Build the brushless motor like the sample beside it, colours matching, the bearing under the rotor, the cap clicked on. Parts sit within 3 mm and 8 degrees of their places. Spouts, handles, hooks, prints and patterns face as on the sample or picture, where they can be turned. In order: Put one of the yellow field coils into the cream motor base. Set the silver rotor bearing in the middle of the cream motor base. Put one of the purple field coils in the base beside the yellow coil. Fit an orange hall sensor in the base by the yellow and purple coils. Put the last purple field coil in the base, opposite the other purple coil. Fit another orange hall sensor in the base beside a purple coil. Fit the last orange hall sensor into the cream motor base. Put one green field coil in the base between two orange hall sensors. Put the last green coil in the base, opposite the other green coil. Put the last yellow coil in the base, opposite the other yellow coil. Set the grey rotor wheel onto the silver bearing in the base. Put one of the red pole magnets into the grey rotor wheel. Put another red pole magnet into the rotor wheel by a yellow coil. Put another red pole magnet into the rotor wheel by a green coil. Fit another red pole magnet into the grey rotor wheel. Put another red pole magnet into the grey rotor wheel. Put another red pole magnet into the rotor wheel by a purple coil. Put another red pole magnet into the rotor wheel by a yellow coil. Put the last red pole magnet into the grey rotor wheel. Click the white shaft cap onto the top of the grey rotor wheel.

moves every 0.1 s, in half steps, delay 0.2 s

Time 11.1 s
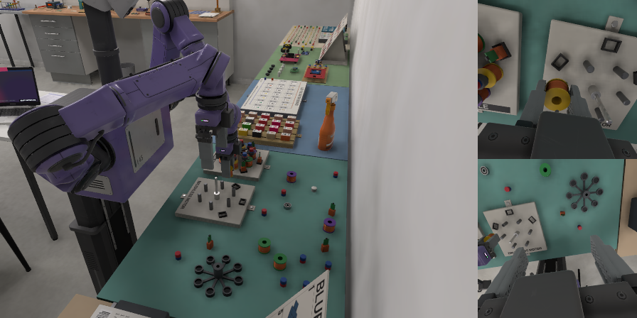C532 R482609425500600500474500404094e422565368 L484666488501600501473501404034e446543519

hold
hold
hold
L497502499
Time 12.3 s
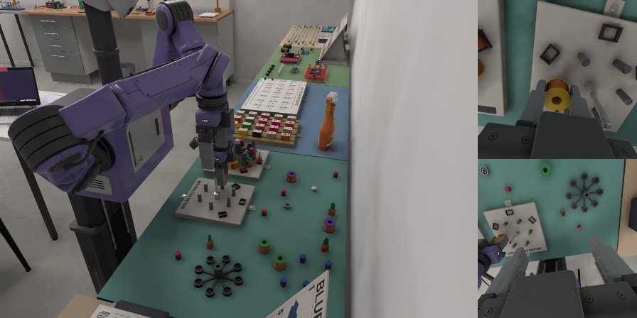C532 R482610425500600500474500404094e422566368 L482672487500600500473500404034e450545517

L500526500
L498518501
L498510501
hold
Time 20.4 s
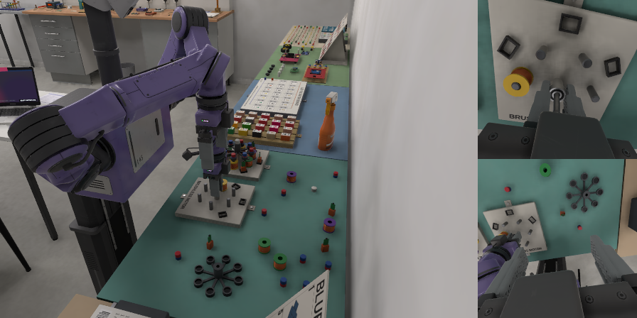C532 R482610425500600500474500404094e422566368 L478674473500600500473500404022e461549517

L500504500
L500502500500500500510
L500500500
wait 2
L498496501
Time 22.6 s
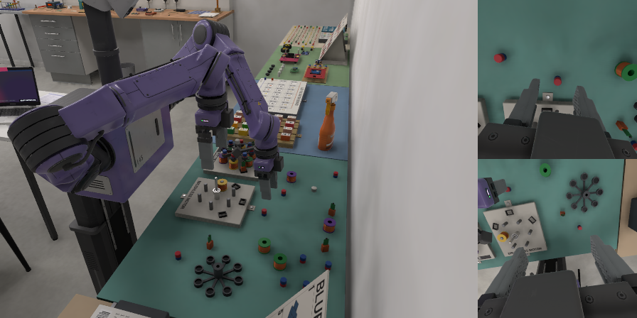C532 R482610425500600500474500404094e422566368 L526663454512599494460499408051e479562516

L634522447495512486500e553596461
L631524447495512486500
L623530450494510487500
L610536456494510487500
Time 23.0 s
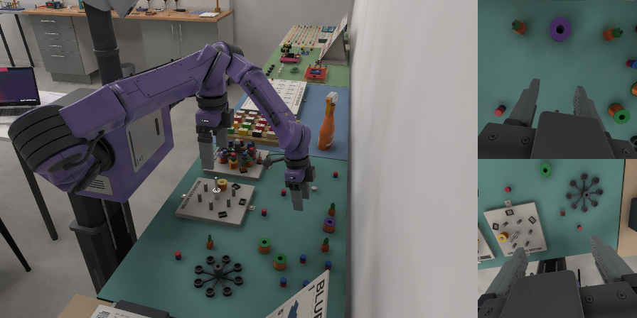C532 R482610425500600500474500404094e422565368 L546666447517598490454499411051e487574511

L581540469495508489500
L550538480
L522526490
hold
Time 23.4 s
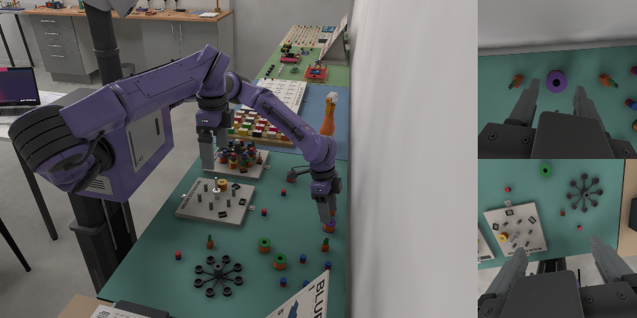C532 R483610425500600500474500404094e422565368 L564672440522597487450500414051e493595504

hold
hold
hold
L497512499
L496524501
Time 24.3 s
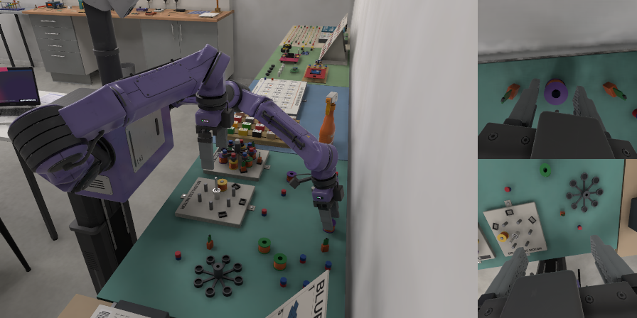C532 R482610425500600500474500404094e422565368 L565678439523596486449500414051e493602501

hold
hold
hold
L500500500500500500472
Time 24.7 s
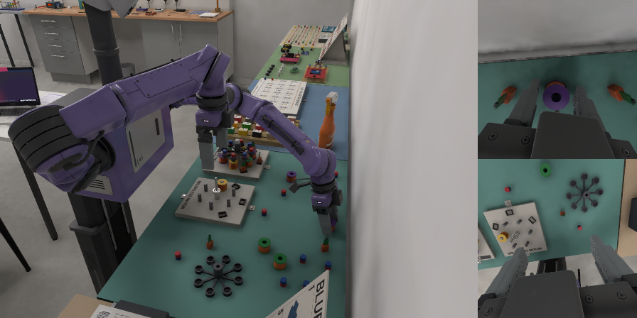C532 R482610425500600500474500404094e422565368 L565681439524596486449500414051e493603501

hold
hold
hold
L498498501
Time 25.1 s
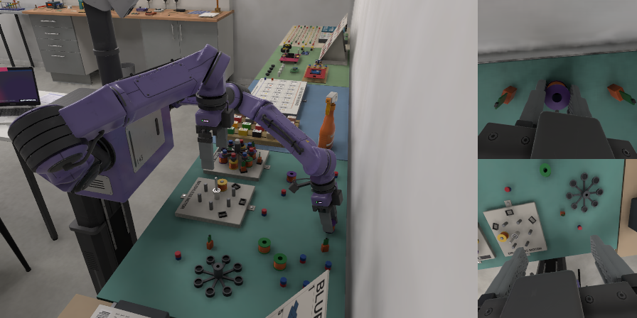C532 R482610425500600500474500404094e422565368 L565681439524596486449500414035e493603501

L497486502500502500500
L490472507500504500500
L466458518500510500500
L435452532500516500500
L406456547500520500500e486374568
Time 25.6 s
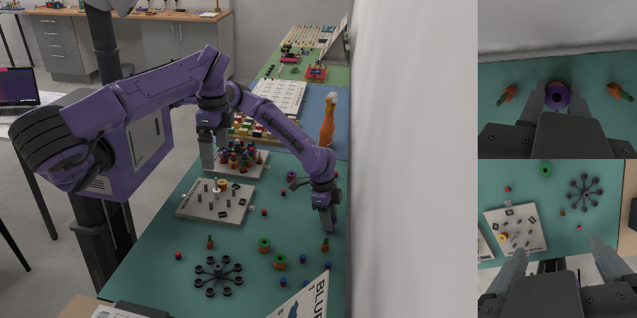C532 R483610425500600500474500404094e422565368 L564678440524596485448500415035e493596504

L386464556501522502500
L377474560501524502500
L375478562501526502500
L375480562501526502500
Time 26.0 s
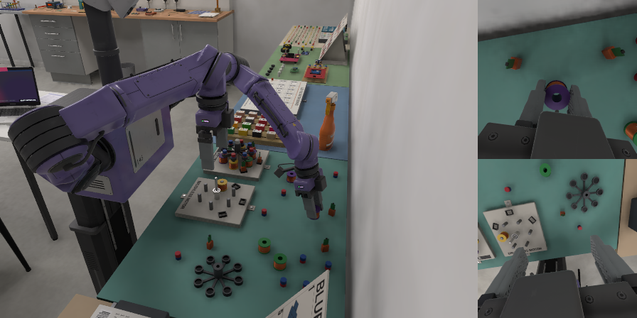C532 R482610425500600500474500404094e422566368 L549671448523596483438501421035e489575515

L375478562501524502500
L373478563501524502500
L374480564501524502500e448440565
L376480563501524502500e449448567
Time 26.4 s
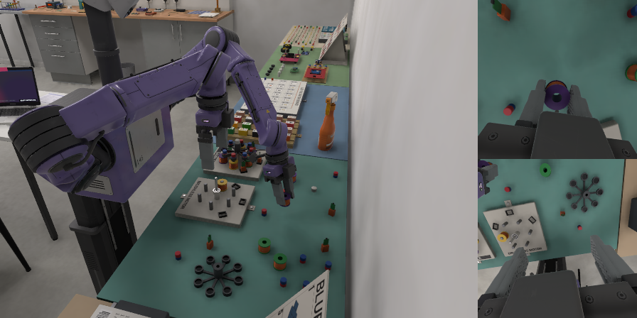C532 R483610425500600500474500404094e422566368 L530668457521596480429501430035e482563523

L378482562501524502500e446454563
L383490559501524502500e446460552
L392502552501522502500e451468538
L421514537501518502500e469482519
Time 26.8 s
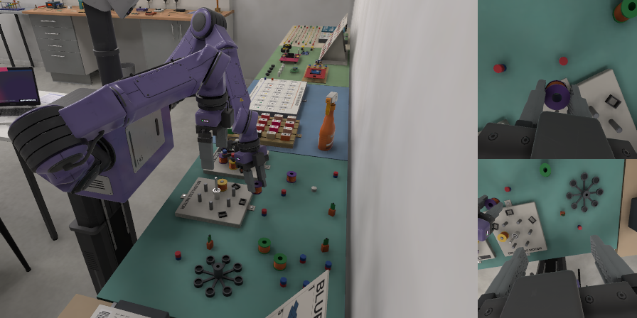C532 R482610425500600500474500404094e422566368 L506664469517596477419501442035e470551536

L451522524501512502500e487492499
L479520512e498500494
Le501500494
L498504501
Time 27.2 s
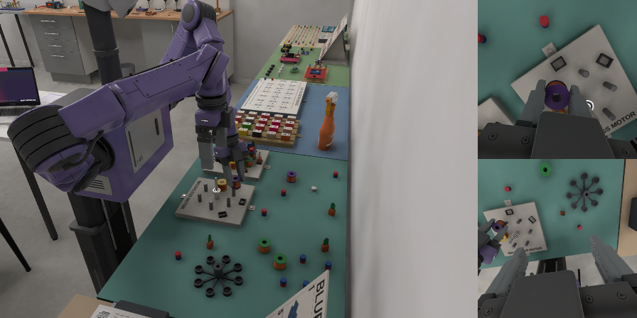C532 R482609425500600500474500404094e422566368 L493666475514596476413501450035e466548537

hold
hold
L499502498
L499506498
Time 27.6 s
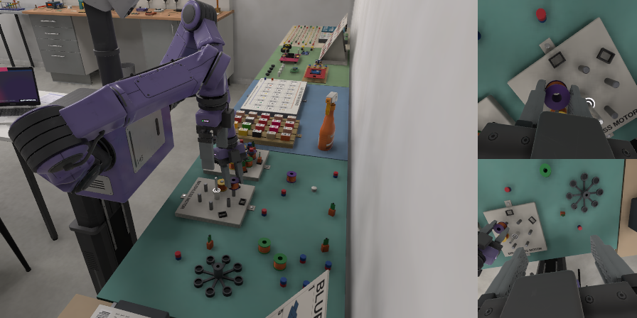C532 R482610425500600500474500404094e422566368 L492667475514596476413500451035e466548537

L500508500
L500512500
L500518500500502500500
L500524500
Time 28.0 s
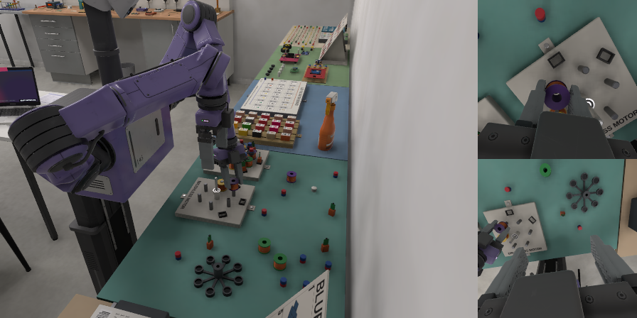C532 R482610425500600500474500404094e422566368 L492668475514596476413500451035e466548536

L500528500
L498532501
L498532501
L500528500
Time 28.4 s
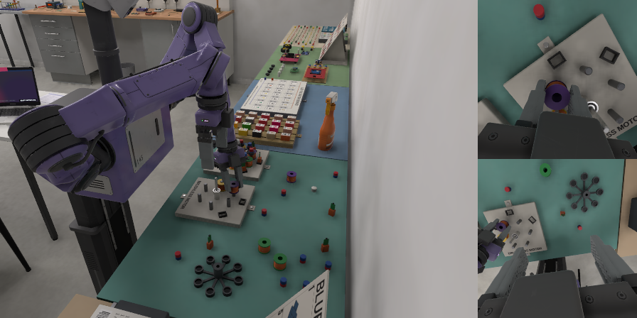C532 R482610425500600500474500404094e422566368 L492672475514596476413500451035e467549532

L500518500
hold
hold
hold
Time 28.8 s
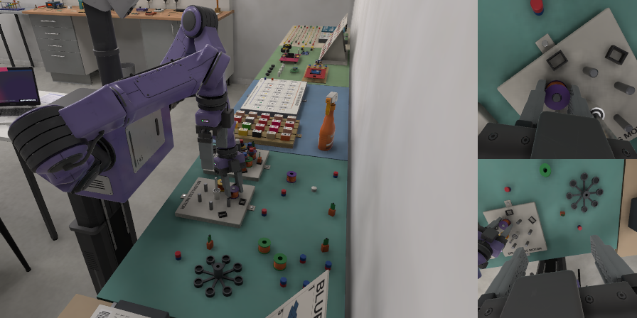C532 R482610425500600500474500404094e422566368 L492676475514596476413500451035e467550526

L500502500
L500500500500500500510
L500500500500500500509
hold
hold
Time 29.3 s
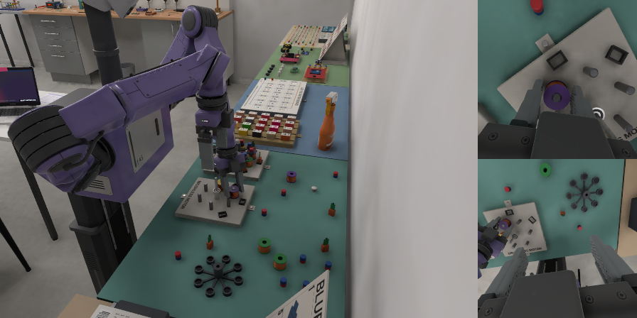C532 R482610425500600500474500404094e422566368 L492676475514596476413500451045e467550526

L500496500
L500478500
L500456500
L504434499500498500500
L515426497
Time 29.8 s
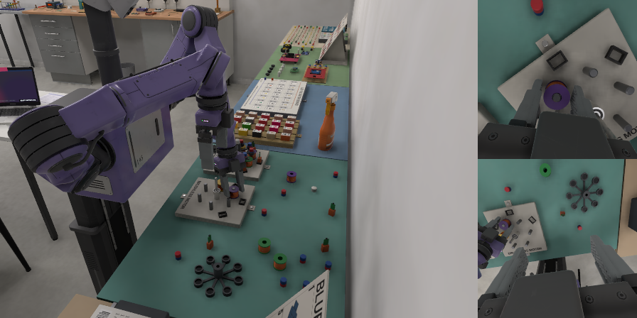C532 R482610425500600500474500404094e422566368 L492675475514596476413500451044e467550527

L550438488498494501500
L589458478498490501500
L618480470501488502500
L628494468501488502484
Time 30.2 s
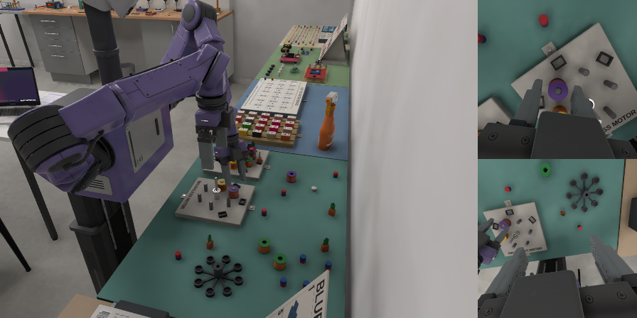C532 R482609425500600500474500404094e422566368 L495664475514596476413500450044e466549540

L628502468500488500500e565550482
L628504468499488498500e563554476
L627506469501488497500e560556471
L628506468501488497500
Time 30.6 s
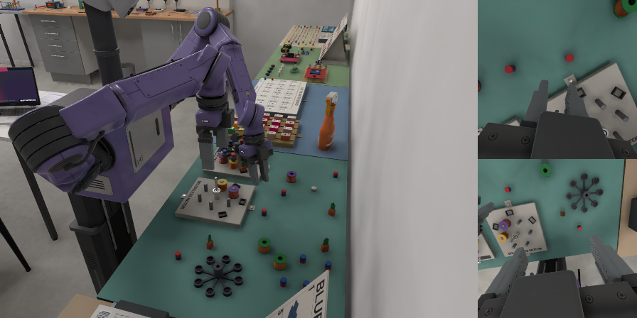C532 R483610425500600500474500404094e422566368 L516662469515596477417499444028e477556540

L628506468499488498500
L629506465499488498500
L627506466499488498500
L627510466499488498500
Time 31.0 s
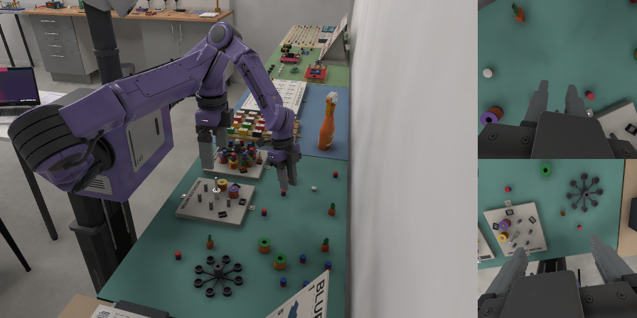C532 R482610425500600500474500404094e422565368 L539662464516596478421500438028e487566534

L618516467499488498500
L604524472501490497500
L573530479501492497500
L543530488
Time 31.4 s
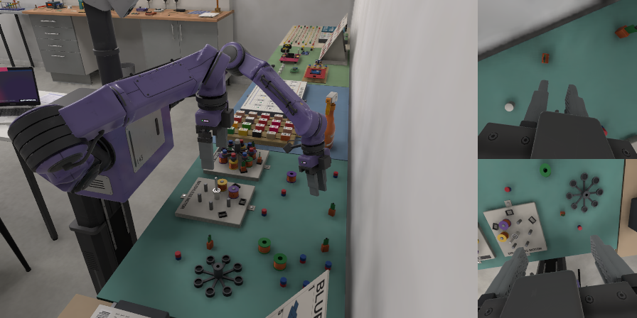C532 R482610425500600500474500404094e422565368 L563665458518596480427499432028e496585522

L519522492499496498500
hold
hold
hold
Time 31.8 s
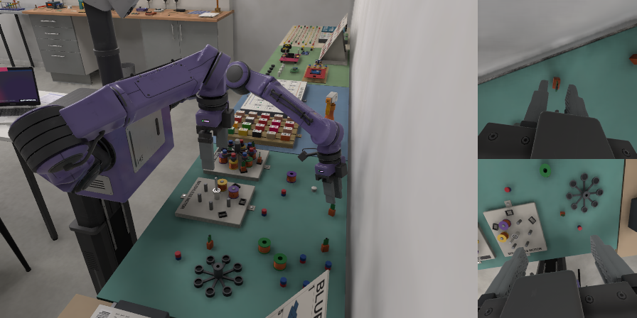C532 R483610425500600500474500404094e422565368 L571669456519596481429500430028e498593518

hold
L497510499
L494522502
L494538502
L498546501
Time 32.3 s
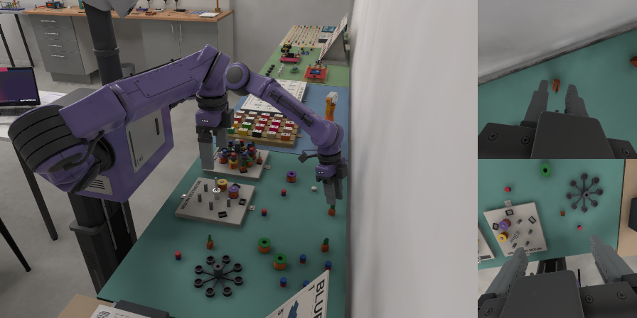C532 R482610425500600500474500404094e422565368 L571670456519596480429500430028e498593517

L500546500
L500538500
L500524500
hold
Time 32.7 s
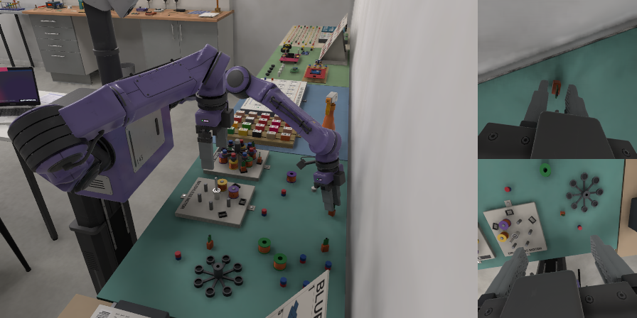C532 R482610425500600500474500404094e422565368 L570678456519596480429500430028e499597517

hold
hold
L500498500499500498472
hold
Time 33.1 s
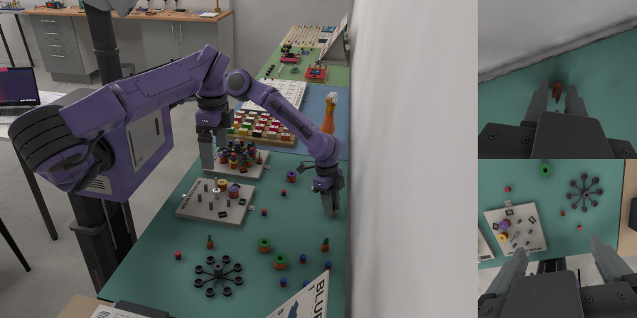C532 R482610425500600500474500404094e422565368 L570680456519596480429500430028e499597516

hold
L498500501
L497494502
L494480502
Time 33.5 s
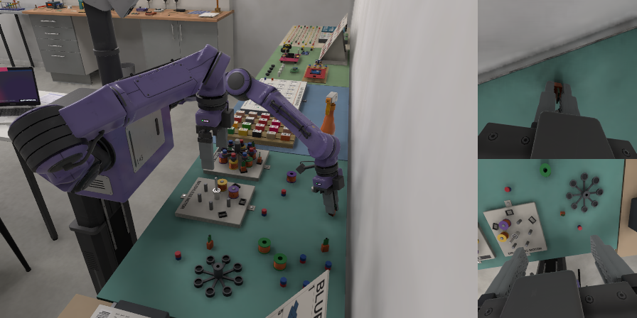C532 R482610425500600500474500404094e422565368 L570680456520596480429500430011e499597517

L477466509e495458525
L447458522e489426544
L414462537e477402559
L387470548
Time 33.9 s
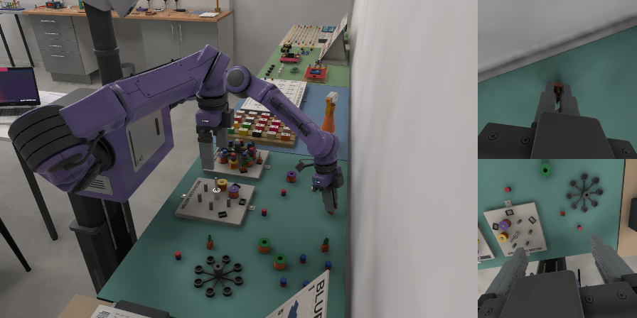C532 R483610425500600500474500404094e422566368 L568676457520596480429500430011e498590520

L375480554
L370486555
L370490555
L370492555
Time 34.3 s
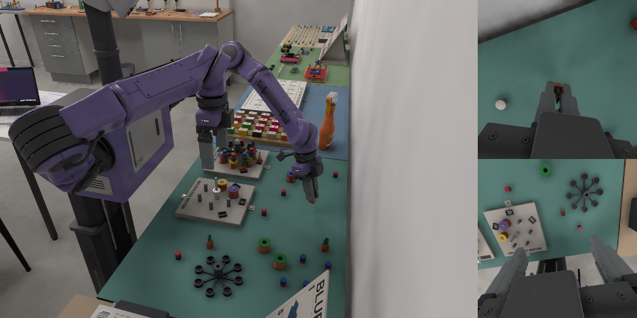C532 R482610425500600500474500404094e422566368 L549671465521596479429500430011e490571530

L369492556e435426530
L370490558e430432526
L370490558
L371492557
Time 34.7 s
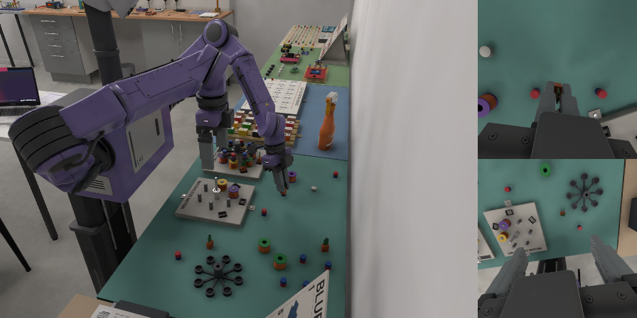C532 R483610425500600500474500404094e422566368 L530670473520596480429500430011e481560534

L375496554
L381506550501502502500
L405516541
L436526527
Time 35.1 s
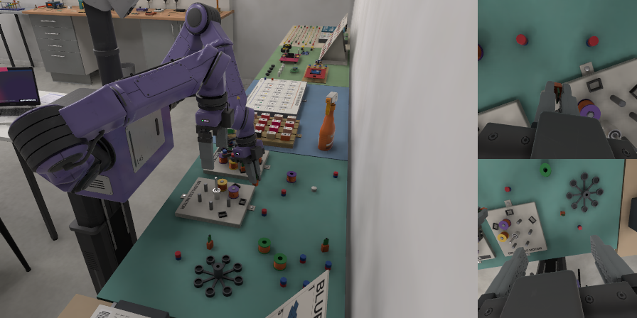C532 R482610425500600500474500404094e422566368 L505668483520596479429500430011e463547535

L467526515501500502500
hold
hold
hold
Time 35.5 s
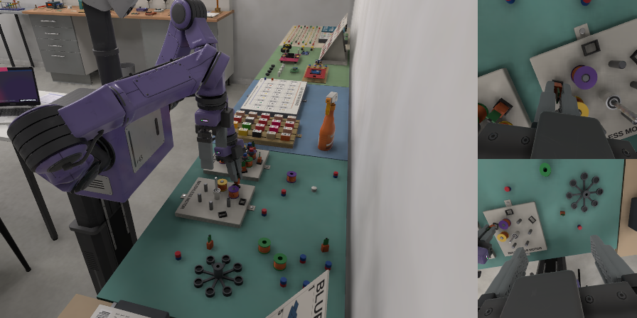C532 R482610425500600500474500404094e422566368 L494672488520596480428500430011e459545530

L498500501
hold
hold
L500504500
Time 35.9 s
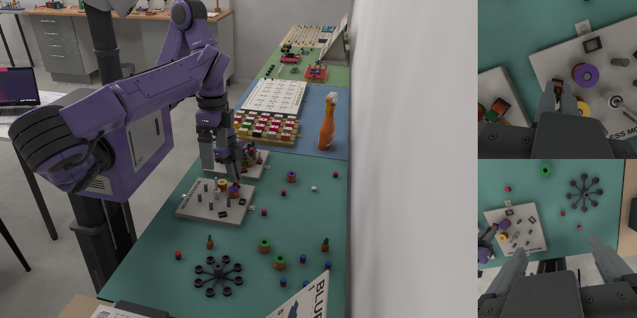C532 R482610425500600500474500404094e422566368 L494672488519596480428500430011e459545530

L500508500
L500512500
L500516500
L500522500
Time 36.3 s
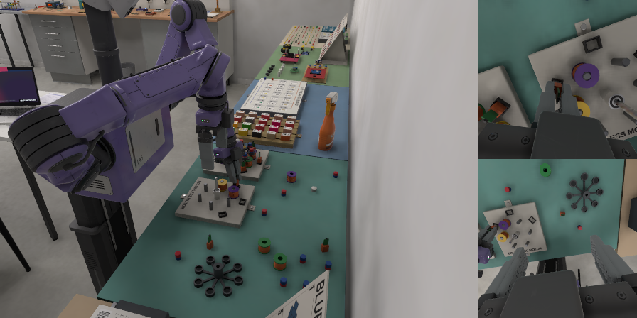C532 R482610425500600500474500404094e422566368 L494673488519596480428500430011e459546528

L498524501
hold
hold
hold
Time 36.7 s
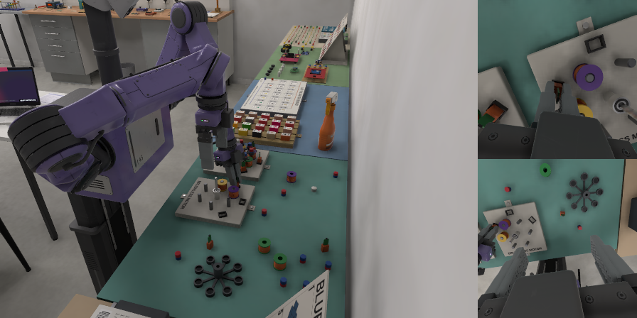C532 R482609425500600500474500404094e422565368 L494676488520596480428500430011e459546524

hold
L498506501
L498502501
L498500501
